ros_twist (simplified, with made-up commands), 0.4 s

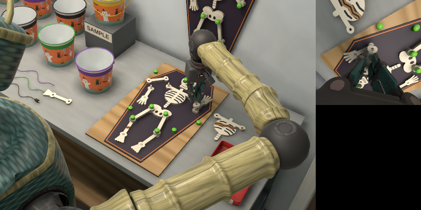R 784 32 57, 0 0 -100, -82 57 0, 11. Camera -102 -589 1057, 53 47 -70, 70 -71 5

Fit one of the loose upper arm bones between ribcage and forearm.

twist: {linear: {x: 0.000, y: 0.000, z: -0.022}, angular: {x: 0.00, y: 0.00, z: 0.00}}
gripper: {position: 0.000}
